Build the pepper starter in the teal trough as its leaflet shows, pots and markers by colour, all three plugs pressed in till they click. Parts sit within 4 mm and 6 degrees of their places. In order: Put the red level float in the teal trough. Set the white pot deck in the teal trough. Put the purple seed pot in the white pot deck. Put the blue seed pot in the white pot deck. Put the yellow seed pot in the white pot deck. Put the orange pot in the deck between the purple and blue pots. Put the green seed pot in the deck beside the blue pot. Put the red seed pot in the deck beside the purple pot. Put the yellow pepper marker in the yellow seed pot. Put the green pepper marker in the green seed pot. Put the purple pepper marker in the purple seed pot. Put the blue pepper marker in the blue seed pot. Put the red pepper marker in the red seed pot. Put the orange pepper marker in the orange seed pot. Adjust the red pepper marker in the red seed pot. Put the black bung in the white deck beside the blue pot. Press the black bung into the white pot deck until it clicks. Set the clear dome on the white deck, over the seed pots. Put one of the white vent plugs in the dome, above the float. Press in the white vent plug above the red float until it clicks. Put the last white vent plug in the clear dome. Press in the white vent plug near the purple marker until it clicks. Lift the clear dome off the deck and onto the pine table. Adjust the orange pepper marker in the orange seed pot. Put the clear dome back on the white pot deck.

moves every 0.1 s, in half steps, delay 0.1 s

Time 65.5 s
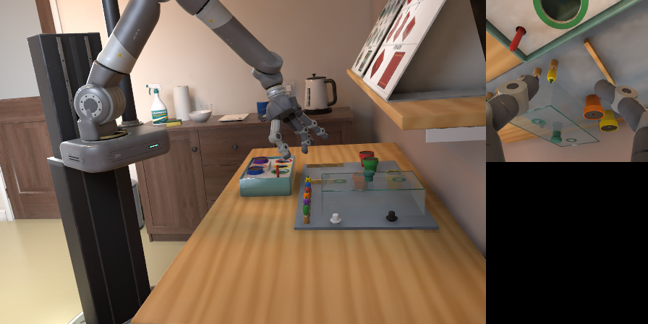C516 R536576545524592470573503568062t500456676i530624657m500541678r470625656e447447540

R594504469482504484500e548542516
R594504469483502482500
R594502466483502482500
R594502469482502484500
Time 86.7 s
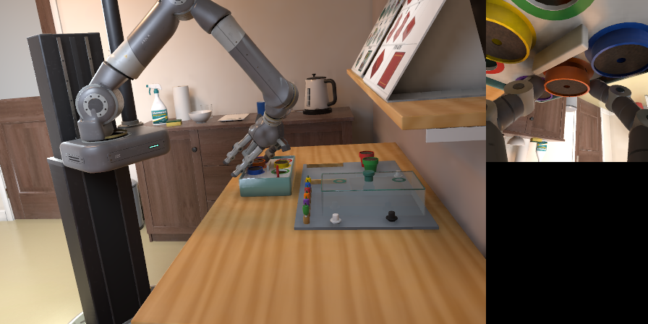C516 R504588572471582549417504445048t500463676i530616665m500534678r470610668e459458549

Rt500496500m500503500
Rm500503500
Rt500498500i500501499r500504497
hold
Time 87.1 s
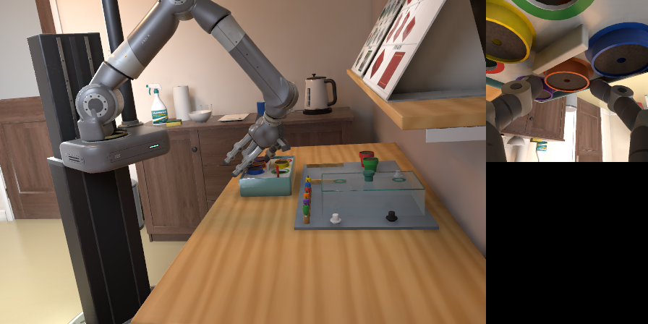C516 R504588572471582549417504445053t500460676i530616664m500537678r470610668e459458549

Ri500502498m500502500
hold
Rm500503500
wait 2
R500488500m500503500
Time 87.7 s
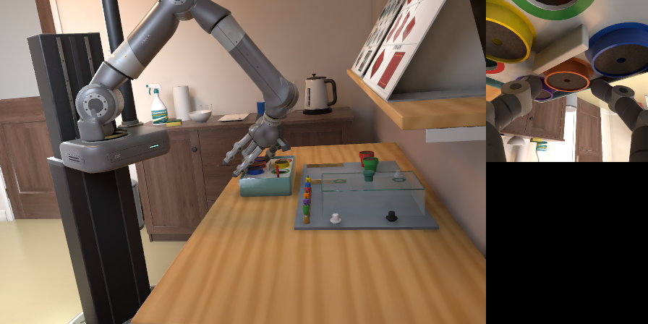C516 R504588572471582549417504445054t500460676i530613666m500538678r470614665e459458549

R500474500t500496500i500506495m500506500r500502499
R506464499i500505496m500504500r500506496
R516462499497496498500m500502500r500508494
R541468496491488496500i500505496
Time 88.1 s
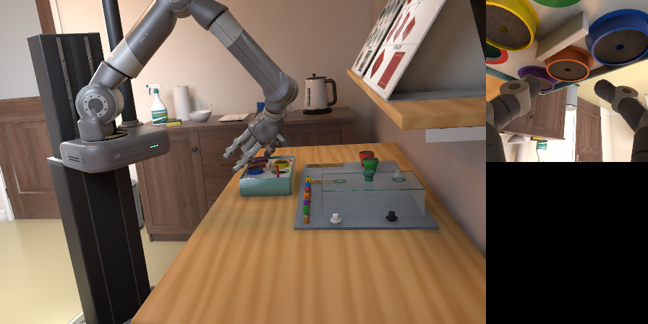C516 R505583572471582549417504445061t500458676i530614666m500542678r470617663e457456549

R564474496484482491500i500505496m500499500r500504496
R576486493483478487500i500505496r500503497
R576494493482476484500i500505496
R573498493483476482500i500505496
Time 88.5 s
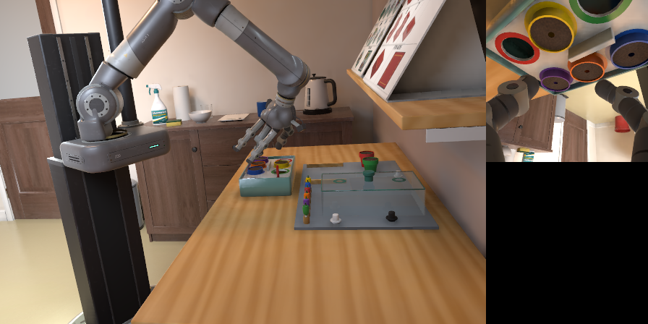C516 R517578570471589537425503434062t500456676i530618663m500542678r470623658e458458553

R569498495482474481500i500505495
R565498494483474479500i500504496
R562498495486476479500i500504496
R560498493487476477500i500503497
